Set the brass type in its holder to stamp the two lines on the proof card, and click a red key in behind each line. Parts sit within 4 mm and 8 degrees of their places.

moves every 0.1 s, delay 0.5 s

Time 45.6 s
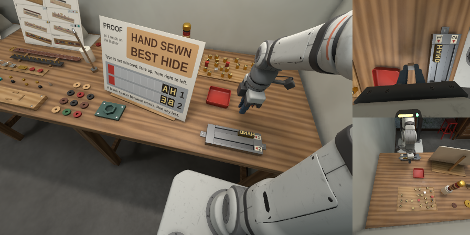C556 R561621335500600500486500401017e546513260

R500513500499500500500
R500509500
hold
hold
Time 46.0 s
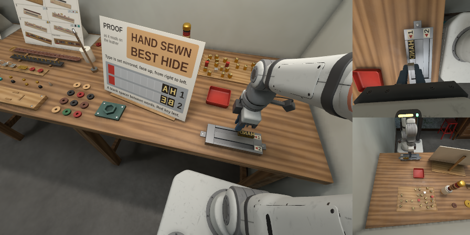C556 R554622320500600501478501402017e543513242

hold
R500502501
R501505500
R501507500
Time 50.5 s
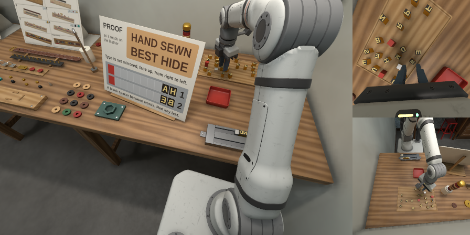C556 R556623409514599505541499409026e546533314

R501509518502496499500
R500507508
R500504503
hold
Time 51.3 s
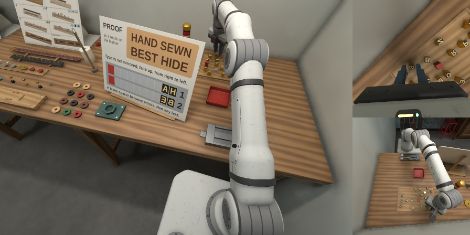C556 R556627442517598513561500421026e545565341

R502510501
R502513501
R501512500
R500507500
hold
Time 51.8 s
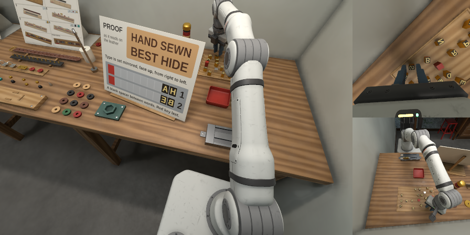C556 R556628442517598513561500421026e545565341

R500501499
hold
R500500500
R500500500500500500484
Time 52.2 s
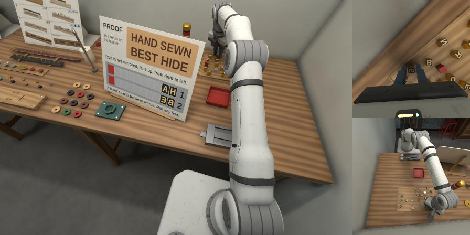C556 R557632442517598513561500421026e545566342

R500500500
hold
hold
R500498500
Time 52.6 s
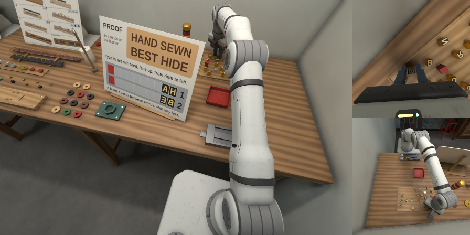C556 R557633442517598513561500421026e545566342

R500491500500500500493
R500483499
R500472499
R499467498500499500500
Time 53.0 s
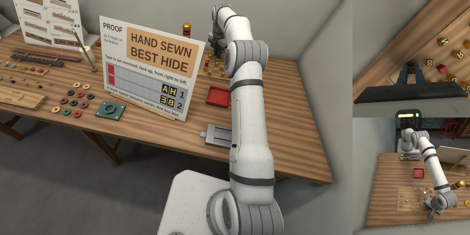C556 R557633442517598513561500421017e545566342

R499474493500496500500
R499486487500492500500
R499494474500486500500
R498498462500479500500
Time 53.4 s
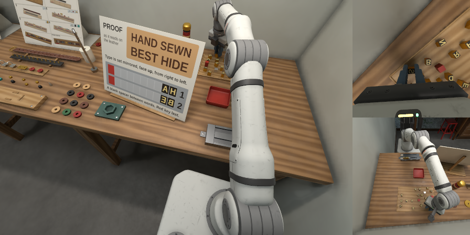C556 R557629442517598513561500421017e545566342

R497498447500472500500
R496499438499467500500
R496500432499465500500
R496501430499464501500
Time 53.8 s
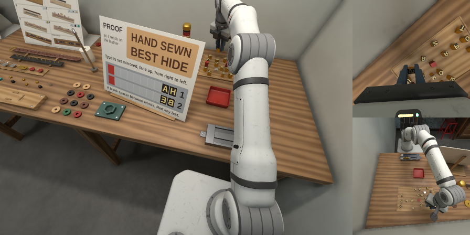C556 R557620439516598514567500426017e545560338

R495500430499463501500
R495500430499463500500
R495500430499463499500
R495501429499463500500
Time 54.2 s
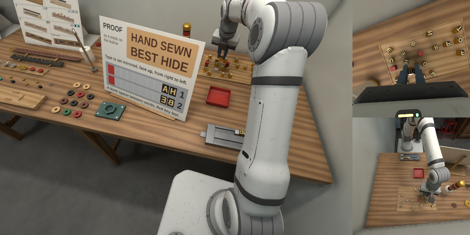C556 R556620417509598520591500459017e546538319

R496501429498462500500
R496500429498462500500
R496500429499462500500
R495500429499463500500
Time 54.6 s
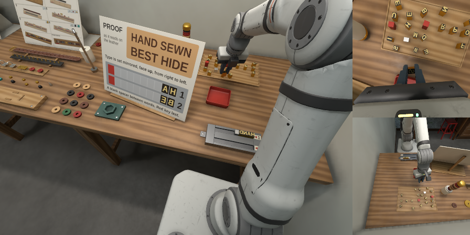C556 R554620389498598522600500509017e547522295

R496500430499464500500
R496500434499465500500
R497500442499469500500
R498500453498475500500
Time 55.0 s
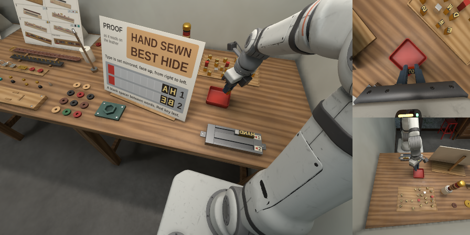C556 R552620360488598518581499558017e547515273

R499502468498483500500
R500505481499490500500
R500511492499495500500
R500514497
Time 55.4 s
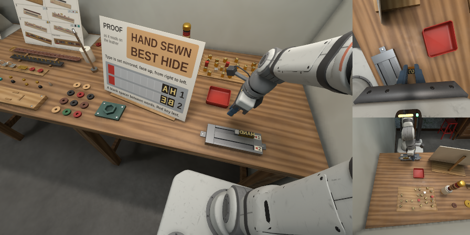C556 R550620333481598510543499590017e544513252

R500513500
R500508500
hold
R500501500
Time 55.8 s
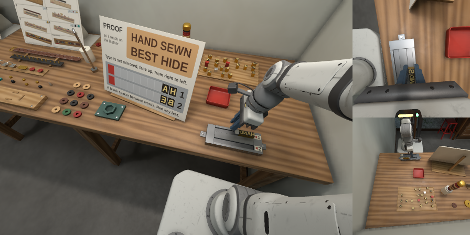C556 R550621321480598505523500597017e541513242

hold
hold
R501502500
R502505500
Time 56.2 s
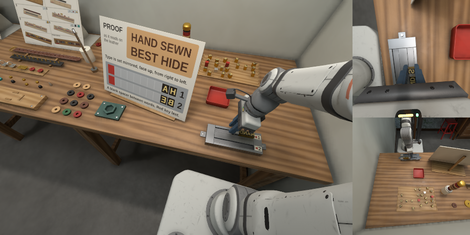C556 R550626320480598504522500598017e542513245

R502507500
R502506500
R501506499
R501506499
R502505500
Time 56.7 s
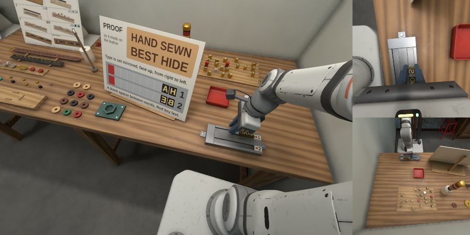C556 R550627320480598504522500598017e542513246

R503502500
hold
hold
R501500500500500500500
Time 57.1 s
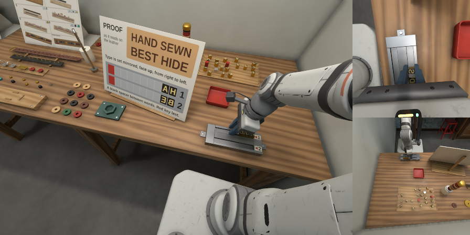C556 R551629320479598504522501597017e543513248

hold
hold
hold
R500500500500500500500
hold
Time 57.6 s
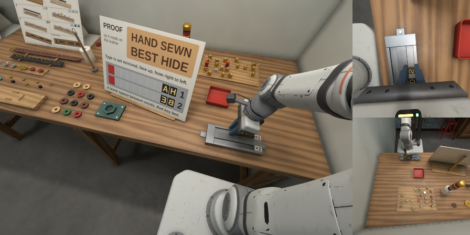C556 R551630320479598504522500597017e543513249

hold
hold
R501499500500500500510
R501500500500500500509
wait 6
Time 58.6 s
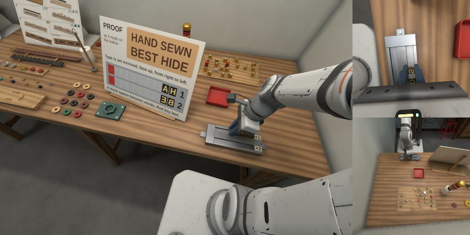C556 R551630320478598504523501597017e543513249

hold
R500497500
R501492499500500499500
R502487500
R501483502
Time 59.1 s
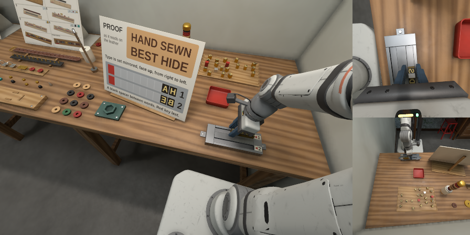C556 R551631320479598504523500597026e543513249

R500484510500503500500
R499490521500506499500
R498496536500510499500
R498499551499513499500
R498500562499516499500
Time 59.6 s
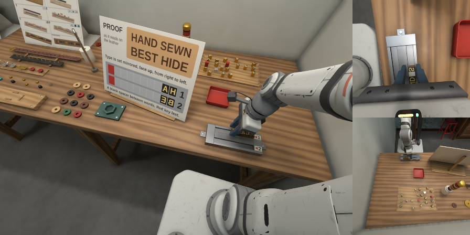C556 R552628320480598505523500597026e542513247

R497500570499518499500
R497500573500519498500
R497500573500520498500
R497500573500520499500
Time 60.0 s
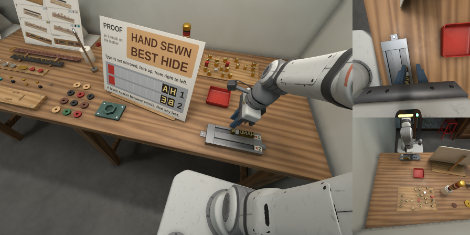C556 R551623328481598506530500595026e544513250

R497499573500519499500
R497500574500519499500
R497500573499520499500
R498500573499520499500
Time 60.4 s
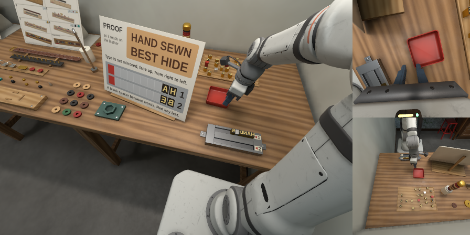C556 R550623355485598508552501586026e547515273

R498499573499520499500
R497499572500519499500
R497500571500519499500
R498501565499517499500
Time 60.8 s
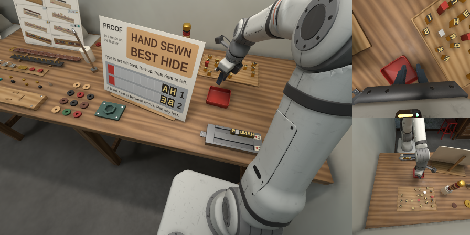C556 R549623385489599511573500568026e548522296

R498503556499515499500
R499506541500511500500
R499508526501507500500
R500508514501504500500
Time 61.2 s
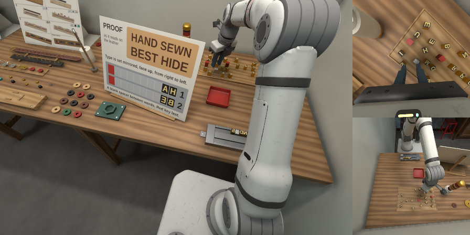C556 R548623414494599511589501546026e547537319

R500506506
R501504501
R501501500500500500500
hold
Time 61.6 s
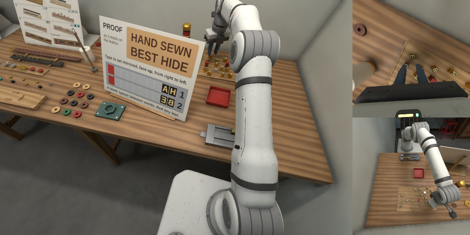C556 R547625437497599510596500526026e546560338

R500500500
hold
R500500500
R499503500
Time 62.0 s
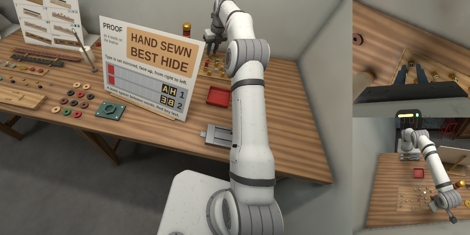C556 R547628440498599510597500523026e546565341

R499508500
R499513500
R500513500
R500510500
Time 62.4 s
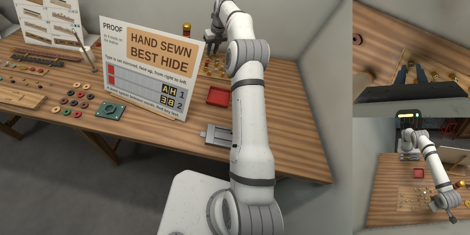C556 R547628440498599510597500523026e546566341

R500504500
R500502500
hold
hold
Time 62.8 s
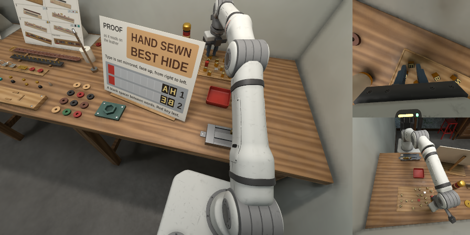C556 R546631441498599510597500523026e546566342

R500499499500500500484
hold
hold
R500500500
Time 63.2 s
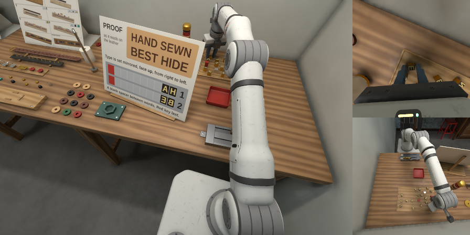C556 R546633441498599510597500523026e546566342

hold
hold
R500500500500500500493
R500495500
R500488500
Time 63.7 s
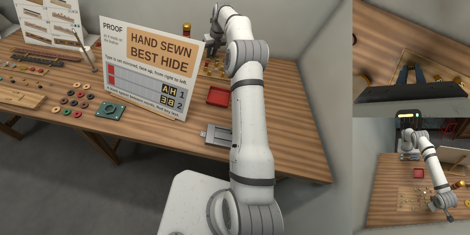C556 R546633441498599510597500523018e546566342

R500476500
R500467499
R501469494500502500500
R502481487500505500500
R504492474500511500500
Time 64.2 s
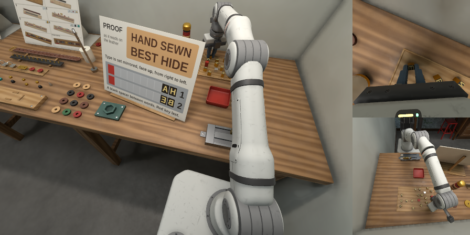C556 R546632440498599510597500523017e546566342

R506497459500518500500
R507498444500524500500
R508499433500528500500
R508500427499531500500
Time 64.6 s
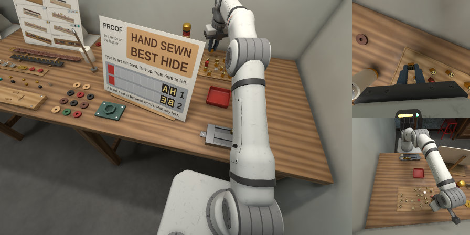C556 R547621439498599510598500521017e546564341

R508500425499532500500
R507500424499533500500
R505500424499534500500
R503500424499535500500
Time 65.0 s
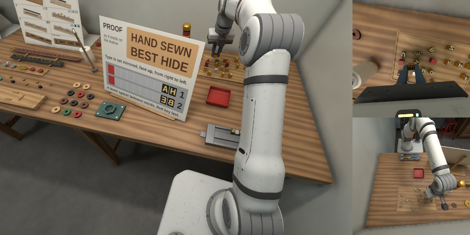C556 R549620425500599511600500499017e546545327

R501500424498536500500
R499500424498537500500
R497500424499539501500
R495500425499540500500
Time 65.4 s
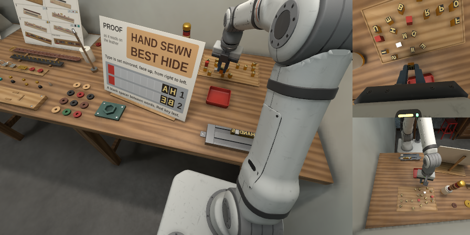C556 R552620391505599510587501451017e546526303

R492500425499540500500
R490500432499538500500
R490500440499534501500
R493502456498526501500
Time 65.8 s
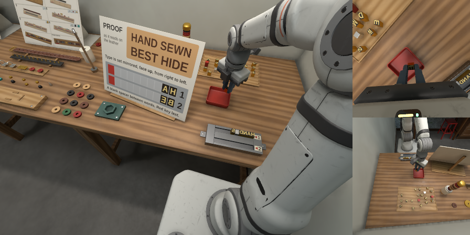C556 R552620361509599506552501414017e545516279

R495504472499517500500
R496508486499509500500
R498513494499504500500
R499514499
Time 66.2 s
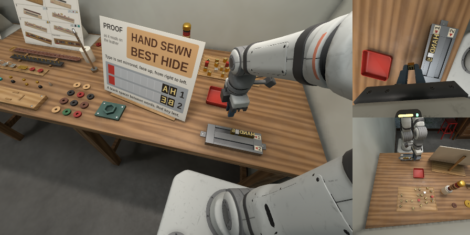C556 R549620332511599501500501400017e544513254

R500510501
R500505500
hold
hold
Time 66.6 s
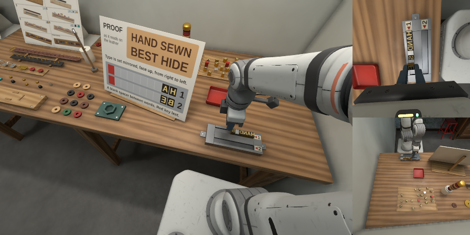C556 R547623321510599498478500402017e545513244

hold
R501502500
R502504500
R502506500
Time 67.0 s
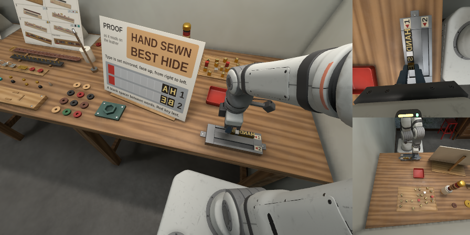C556 R547626321510599497477500403017e545513247

R501506500
R501506500
R501506500
R503504499
R504502499
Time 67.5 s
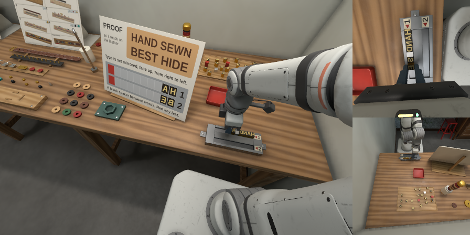C556 R548627321510599497478500403017e545513248

hold
hold
R500500500500500500500
hold
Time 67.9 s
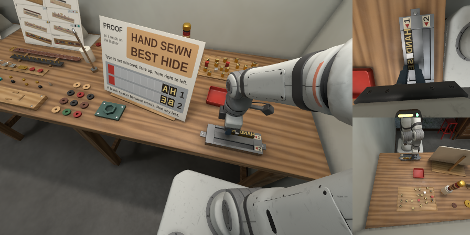C556 R548630321510599497478500403017e544513250

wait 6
R500500500500500500510
R500500500500500500509
hold
hold
hold
R501497500
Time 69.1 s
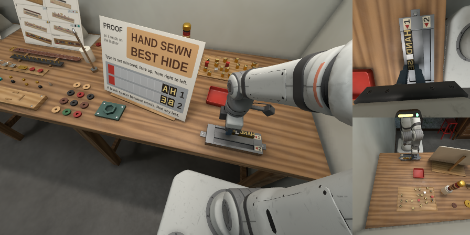C556 R549630321510599498477500403017e544513250

R501494500
R501488501
R502483504
R504484515500501500500
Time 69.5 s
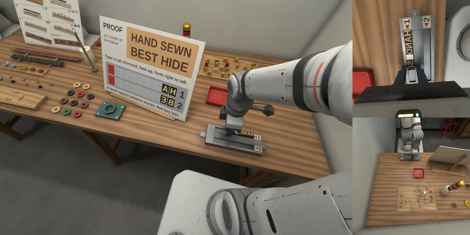C556 R549630321510599498477500403026e544513250

R507491530500502501500
R510497547500503502500
R512499559500504502500
R512499566501505502500
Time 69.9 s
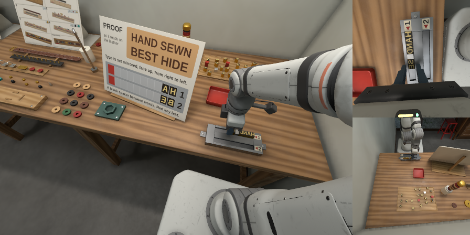C556 R549627321510599498477500403026e544513248

R511500568501505502500
R510500569502504502500
R508500569502504502500
R506500570502504502500
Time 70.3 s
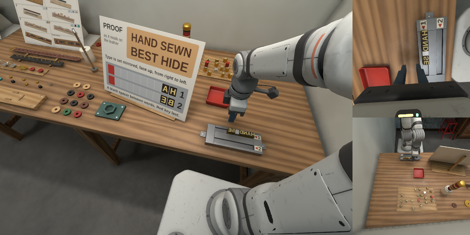C556 R552623335508600497474500403026e544513256

R506500569501504502500
R506501568501504502500
R505502565502504502500
R503506553502503502500
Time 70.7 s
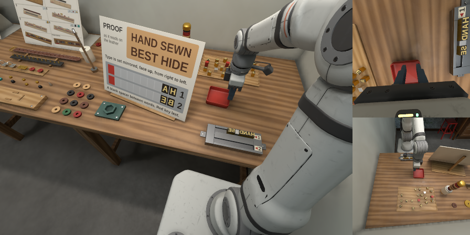C556 R556623362505600498468500405026e546517280

R502509537
R501509521501501501500
R500506509
R500503502
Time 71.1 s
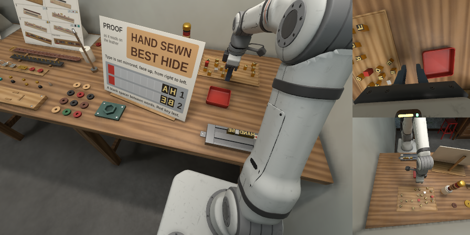C556 R559624390502600498463499407026e549526303

hold
hold
R500500500
R499502499
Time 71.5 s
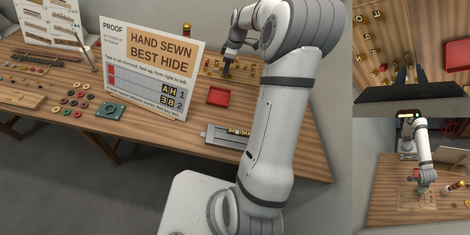C556 R560627404500600499460499408026e551536316

R499505499
R499510499
R500514500
R500513500
R500508500
